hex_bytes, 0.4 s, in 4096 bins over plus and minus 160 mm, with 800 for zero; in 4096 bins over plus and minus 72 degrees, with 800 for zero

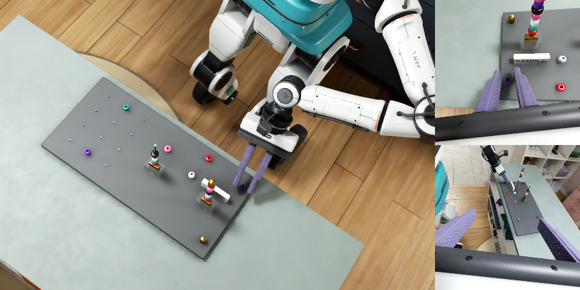R -135 957 955, 43 57 -70, -81 -10 -58, 128. L 205 1292 462, -27 80 -54, -90 0 44, 27. Camera 1344, 10 91 39, 99 -11 0

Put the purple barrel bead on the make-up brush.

8008008008008008000007938018A5800800800CBE
